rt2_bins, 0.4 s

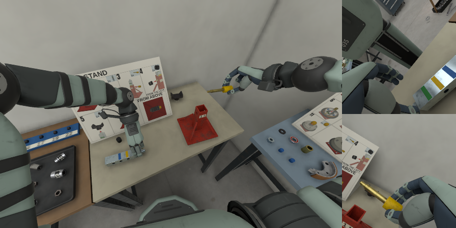R 435 -269 270, 23 36 -91, 96 4 26, 15, tips 13 25 104, 20 53 105, 5 52 105, -8 36 47. L 369 84 79, -1 1 -100, 98 21 -1, 53, tips 13 -6 105, 20 -72 105, 5 -72 105, -9 -34 56. Base. Camera 129 -16 553, 62 -11 -77, -17 -99 0

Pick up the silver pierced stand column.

0 136 91 65 129 106 138 255 128 129 127 128 128 128 128 128 128 128 128 128 126 127 120 128 127 119 84 128 128 128 128 128 128 128 128 128 128 128 128 128 128 128
